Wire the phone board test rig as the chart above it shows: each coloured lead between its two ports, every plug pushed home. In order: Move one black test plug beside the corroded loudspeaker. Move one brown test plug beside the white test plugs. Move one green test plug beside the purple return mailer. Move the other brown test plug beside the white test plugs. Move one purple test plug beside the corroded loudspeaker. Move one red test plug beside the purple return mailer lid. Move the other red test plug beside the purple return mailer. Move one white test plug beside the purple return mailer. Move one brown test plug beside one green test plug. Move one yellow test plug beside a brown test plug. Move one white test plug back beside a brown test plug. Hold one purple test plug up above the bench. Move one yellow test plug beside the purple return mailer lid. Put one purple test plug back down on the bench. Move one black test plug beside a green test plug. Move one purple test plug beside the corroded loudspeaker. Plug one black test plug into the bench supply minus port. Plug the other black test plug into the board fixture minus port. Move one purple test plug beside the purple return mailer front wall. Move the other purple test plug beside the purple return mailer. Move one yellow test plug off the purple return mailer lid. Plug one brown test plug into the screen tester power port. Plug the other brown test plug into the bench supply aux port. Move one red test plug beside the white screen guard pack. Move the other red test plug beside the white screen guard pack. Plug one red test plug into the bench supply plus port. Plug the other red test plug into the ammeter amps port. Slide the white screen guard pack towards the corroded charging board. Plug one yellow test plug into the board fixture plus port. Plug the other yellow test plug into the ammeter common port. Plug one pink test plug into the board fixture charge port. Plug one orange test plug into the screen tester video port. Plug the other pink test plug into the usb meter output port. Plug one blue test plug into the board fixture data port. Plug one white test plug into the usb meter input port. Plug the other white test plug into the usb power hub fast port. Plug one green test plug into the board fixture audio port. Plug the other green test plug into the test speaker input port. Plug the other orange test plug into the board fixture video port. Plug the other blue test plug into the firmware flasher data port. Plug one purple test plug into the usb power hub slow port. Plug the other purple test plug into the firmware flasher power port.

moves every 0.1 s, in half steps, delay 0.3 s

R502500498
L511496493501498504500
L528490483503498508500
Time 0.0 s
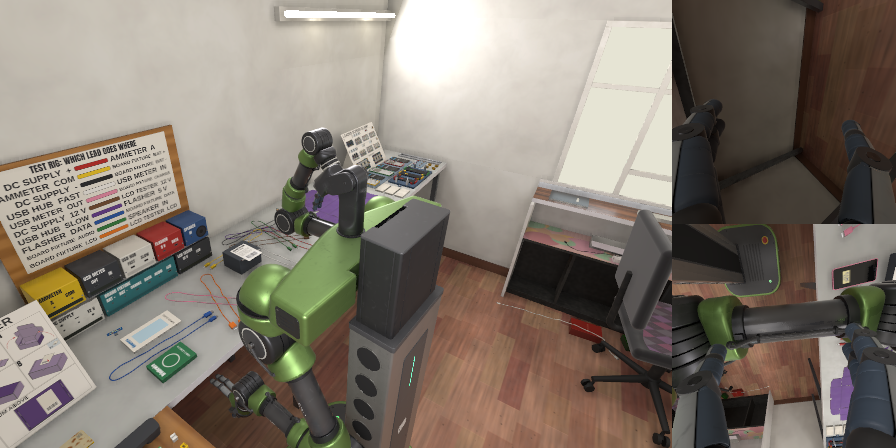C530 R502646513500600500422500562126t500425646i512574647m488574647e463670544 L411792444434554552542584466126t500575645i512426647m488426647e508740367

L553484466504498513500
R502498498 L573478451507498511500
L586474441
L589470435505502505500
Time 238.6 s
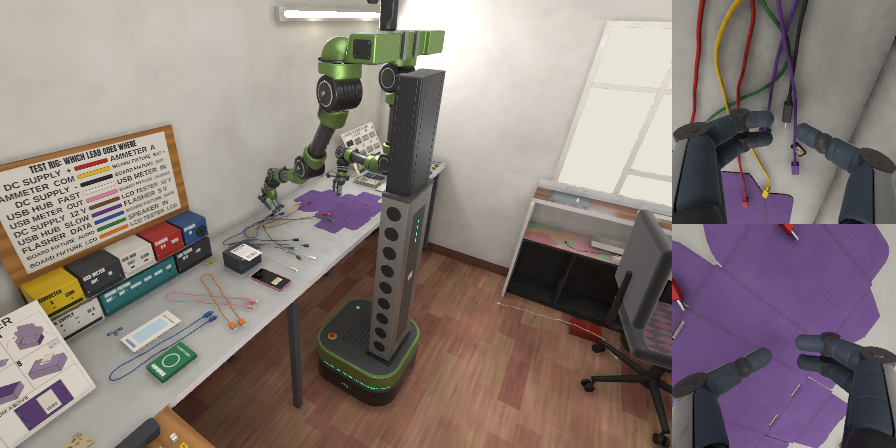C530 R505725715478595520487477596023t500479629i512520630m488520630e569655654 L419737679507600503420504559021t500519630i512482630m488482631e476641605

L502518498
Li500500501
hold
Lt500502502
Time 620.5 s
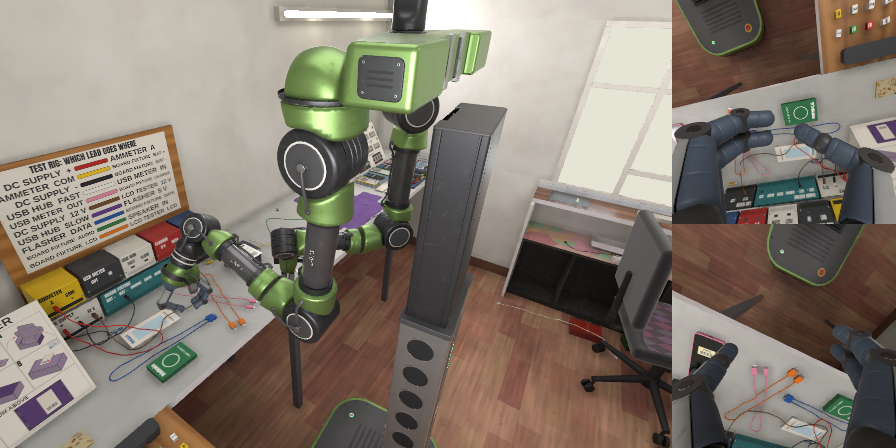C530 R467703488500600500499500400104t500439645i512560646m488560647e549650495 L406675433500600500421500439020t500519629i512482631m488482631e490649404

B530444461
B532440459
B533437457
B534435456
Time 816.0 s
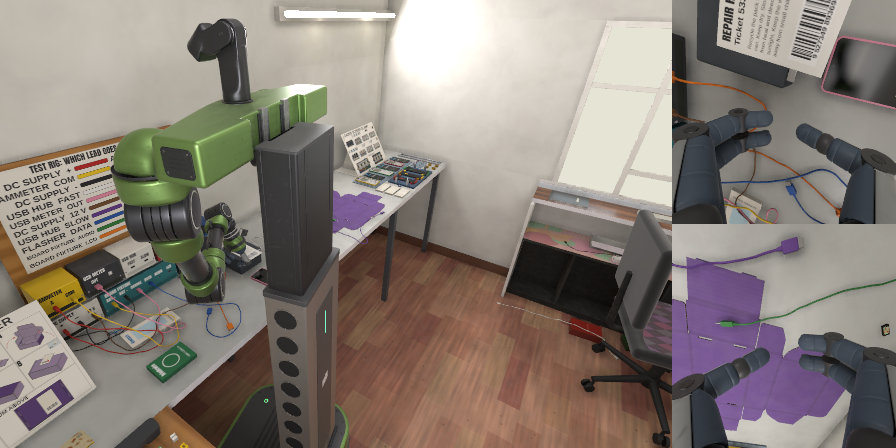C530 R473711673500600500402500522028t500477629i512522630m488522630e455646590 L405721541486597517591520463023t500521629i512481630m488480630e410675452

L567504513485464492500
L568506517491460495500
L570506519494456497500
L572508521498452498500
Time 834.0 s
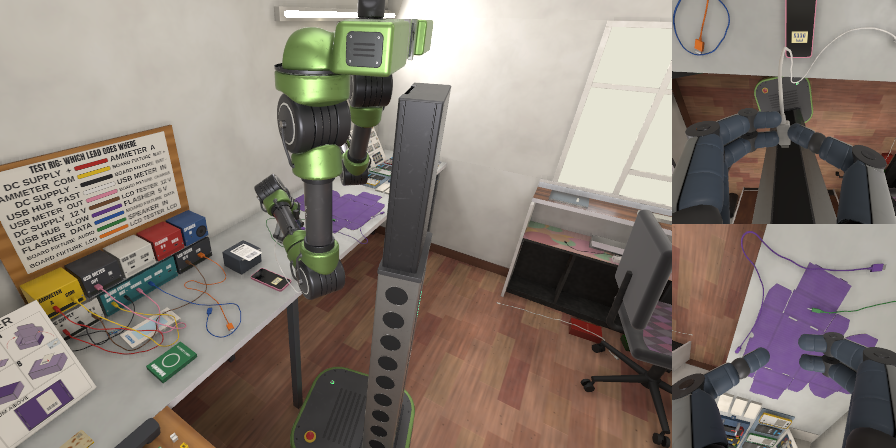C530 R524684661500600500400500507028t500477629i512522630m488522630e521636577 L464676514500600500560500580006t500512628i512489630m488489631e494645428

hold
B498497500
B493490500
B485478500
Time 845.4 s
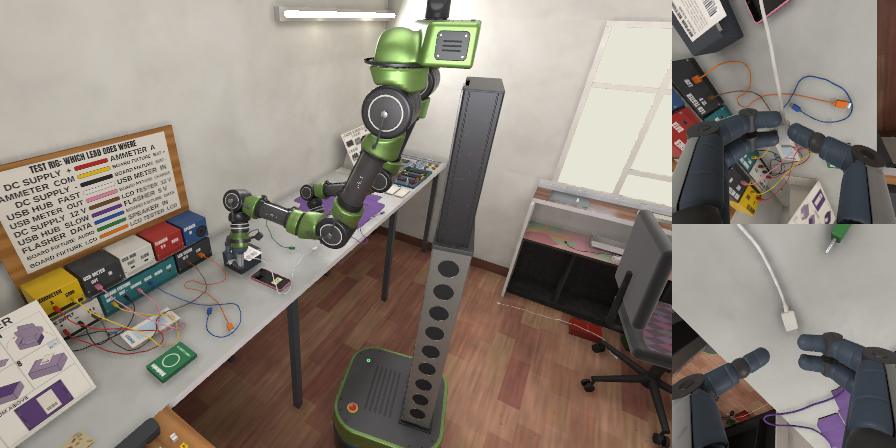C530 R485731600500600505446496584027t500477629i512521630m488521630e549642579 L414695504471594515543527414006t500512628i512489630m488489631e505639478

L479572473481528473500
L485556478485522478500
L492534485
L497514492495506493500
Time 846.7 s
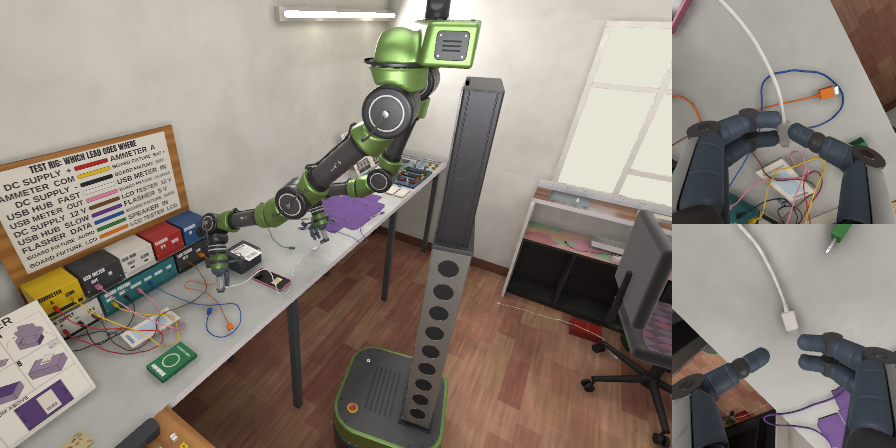C530 R485731600500600505446496584027t500477629i512521630m488521630e550642579 L406715496500600500519500402007t500513629i512489631m488489631e475620487

L506496501
hold
hold
hold
hold
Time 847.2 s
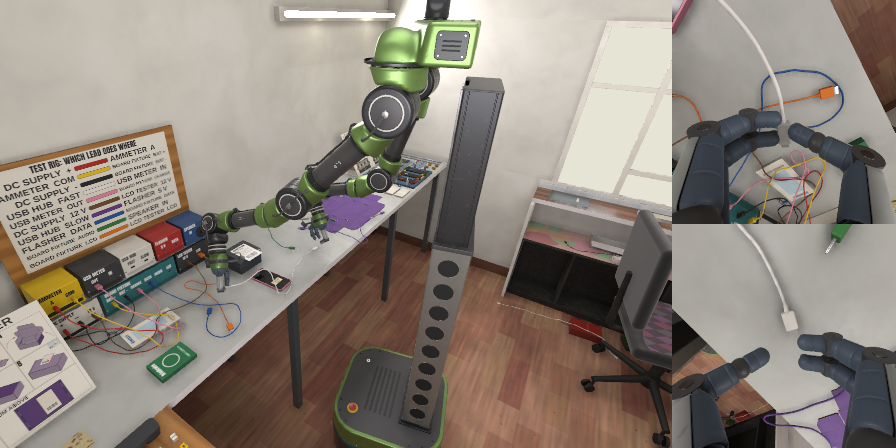C530 R485731600500600505446496584027t500477629i512521630m488521630e550642579 L406715496500600500519500402007t500513629i512489631m488489631e476621487

R492508499500490500500
R482522498500480500500
R470538496500470500500
R466548496500466500500 L502498498
R474548497500472500500
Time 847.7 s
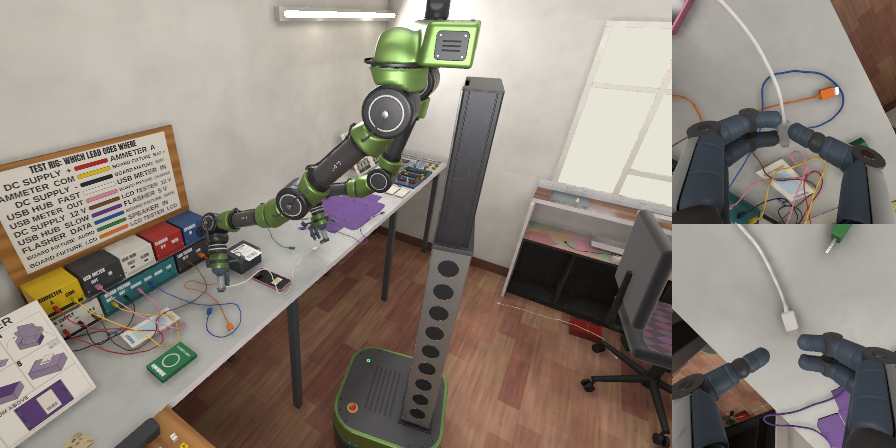C530 R485732600500600505445496584027t500477629i512521630m488521630e549642579 L406715496500600500519500402007t500513629i512489631m488489631e476621487

R486544496
R496538498
R502532498
hold
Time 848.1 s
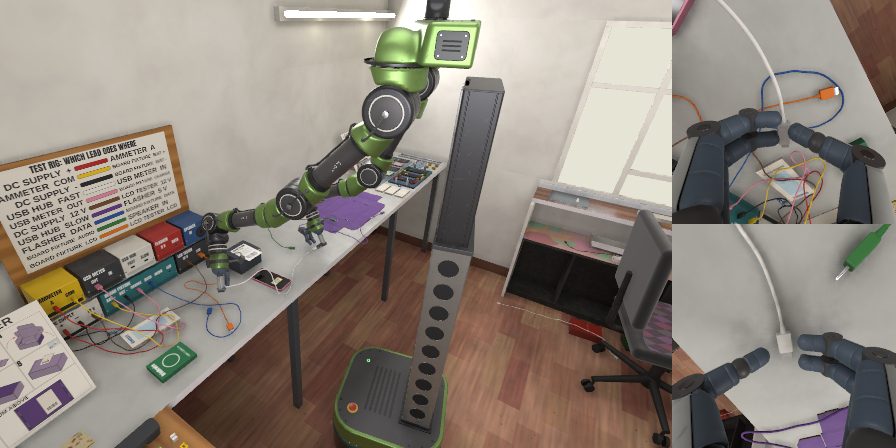C530 R480739599499600505432496573027t500477629i512521630m488521630e538638583 L406715496500600500519500402007t500513629i512489631m488489631e476621487

R502514500
R502512502502500500500t500498503
Rt500498502i500499500m500499500
Rt500501501i500497499m500497499
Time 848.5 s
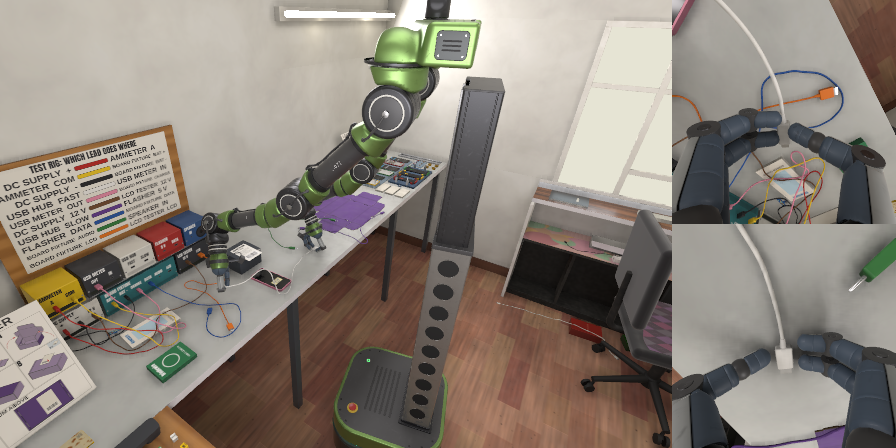C530 R480743599499600504430497571025t500479627i512521630m488521630e532635585 L406715496500600500519500402007t500513629i512489631m488489631e476621487

Rt500503500i500496499m500496498
Rt500505499i500495498m500495498
Rt500505500i500496499
Ri500496500m500497500
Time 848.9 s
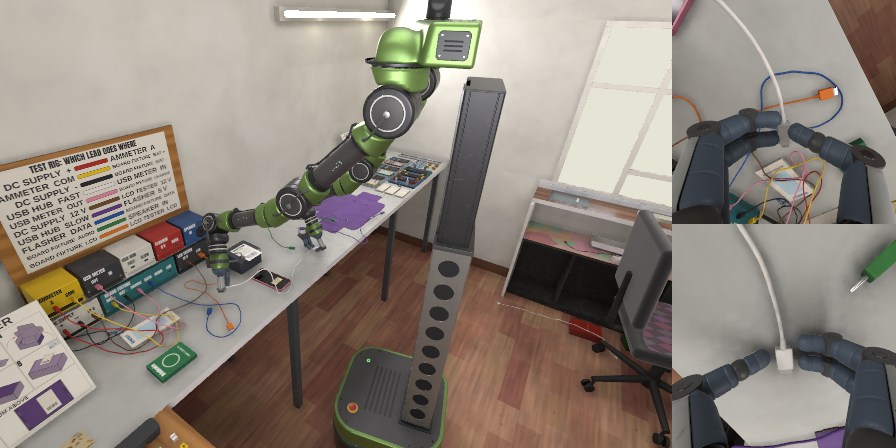C530 R479743599500600504429497571025t500478626i512521629m488521630e531634585 L406715496500600500519500402007t500513629i512489631m488489631e475620487

Rt500502502m500497500
Rt500502502i500497501m500497500
Rm500497500
Rt500502501i500497500m500496499
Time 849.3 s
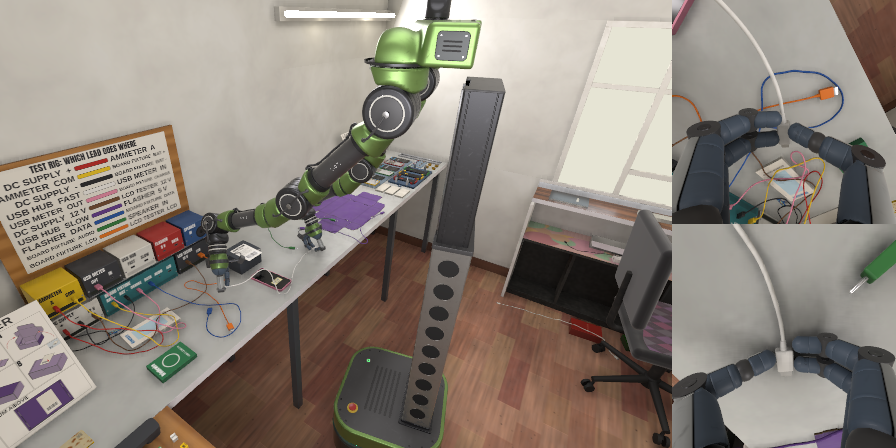C530 R479744599499600504429496571015t500484624i512516627m488516628e531634585 L406715496500600500519500402007t500513629i512489631m488489631e476621487

Rt500503501
hold
hold
hold
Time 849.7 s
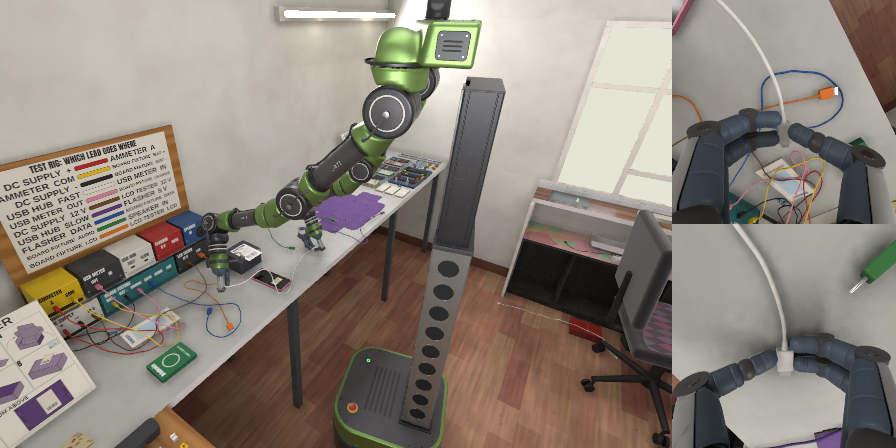C530 R479744599499600505429496571012t500485625i512514628m488515628e531634585 L406715496500600500519500402007t500513629i512489631m488489631e476621487

R504498501502502502500i500498500m500495499 L511486511503500504500
R504488501503502504500 L521470525507502511500
R504480499505500507500 L537450541512504518500
R506474499507498507500t500504499i500497500m500495498 L549432555515504524500t500494497i500506497m500506497
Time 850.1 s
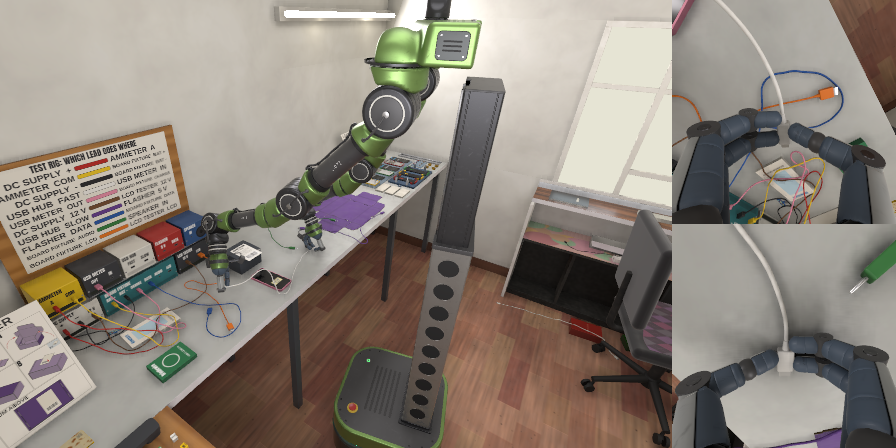C530 R479744599499600505429496571010t500486625i512513628m488515628e531634585 L406715496500600500519500402007t500513629i512489631m488489631e476621487

R509464493509494509500t500505498m500495498 L562416568520504529500t500493496m500507496
R511454489509488509500m500494498 L570404580524504533500i500507496
R506436483510480513500 L575396588526504536500
R496418481512472518500t500502500m500496499 L579392593528502536500t500493496
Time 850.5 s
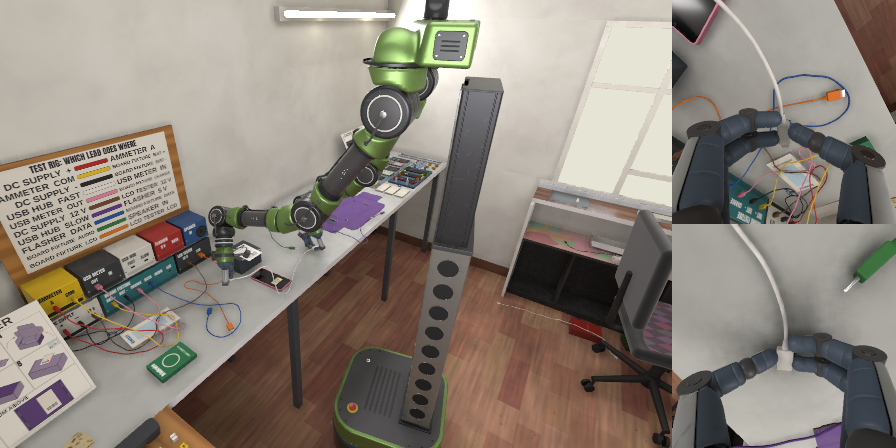C530 R479742599497600507430493571010t500486626i512512628m488514629e537638582 L410709501492600505518506402007t500513629i512489631m488489631e489631484

R491400479513466524500t500503499m500495498 L579392595530500536500
R491386477513458528500t500504499i500497499m500494498 L579392595530500536500
R499376478512450532500t500506498i500496499 L575396590530498534500
R509372481514444532500 L570404584528498530500
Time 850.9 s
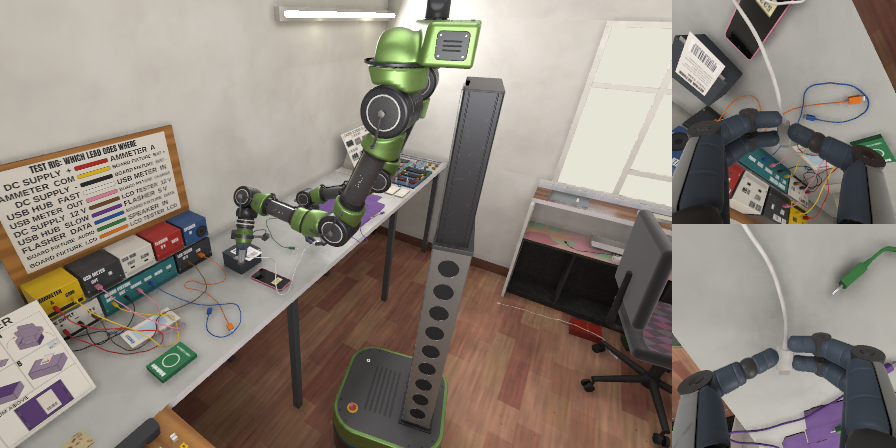C530 R480733597489599512424484563010t500486627i512512629m488514630e549642577 L421693515473595518513522403006t500512628i512489631m488489631e509640480

R519372490514438532500m500493497 L558420570525498523500
R532372502516432530500i500496498 L544438552520498519500
R550384521520428521500t500506497 L528460534513498512500
R570400537525426511500 Lt500494497i500505497m500506497
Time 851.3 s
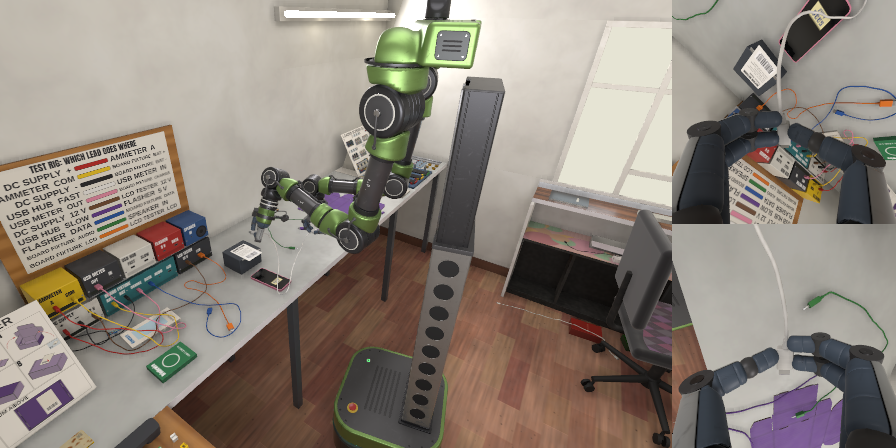C530 R478714594469594513415467541009t500486627i512511629m488514630e564645572 L432676530456584532508539408006t500512628i512489631m488489631e521643477

R586416551528424500500 Lt500495498i500504498
R599426561532422488500
R602430568533422476500
R604432570533424466500
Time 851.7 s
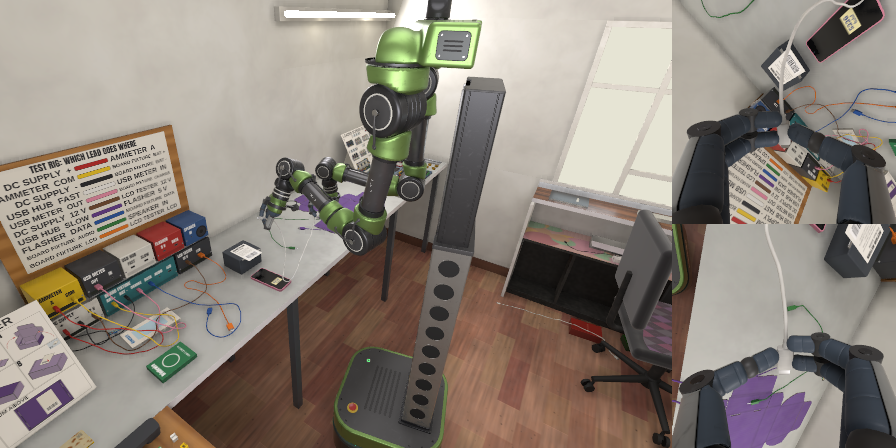C530 R485694596453588507412453502009t500487628i512511630m488514631e578645568 L438668538449577538506547412006t500512628i512489631m488489631e525644475

R600432567532430458500
R597432563528436453500
R587436558526444455500
R576442552523450459500
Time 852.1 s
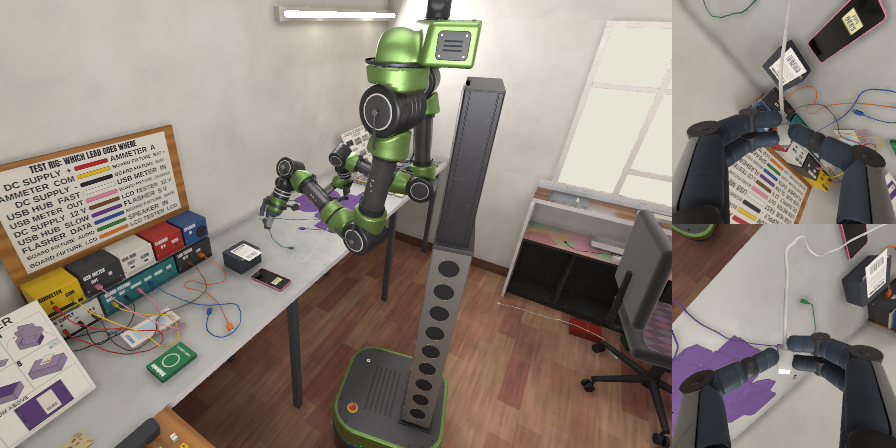C530 R500683606459591502417464457009t500487628i512511630m488514631e586644563 L438668538448577538506548412007t500513629i512489631m488489631e525644475

R563454542520458466500
R548464532515466476500
R532476520510476487500
R519486510
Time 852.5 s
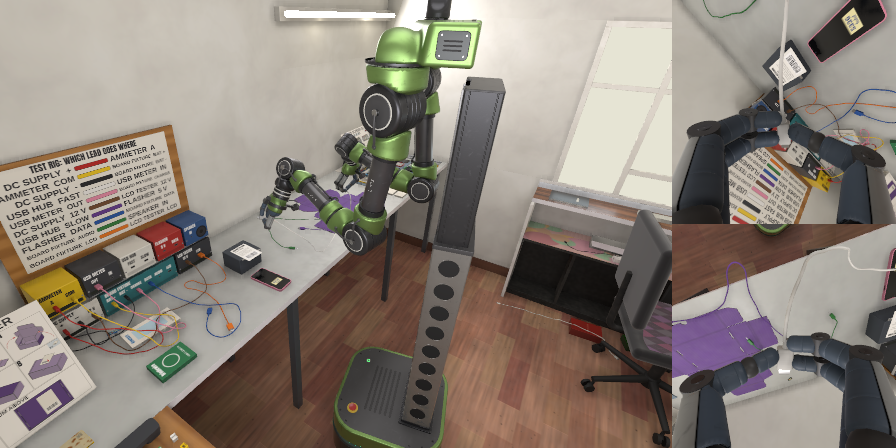C530 R515672616480598506432490428009t500487628i512511630m488514631e586644562 L438668538449577538506548412007t500513629i512489631m488489631e525644475

R507494505504494499500
hold
hold
hold
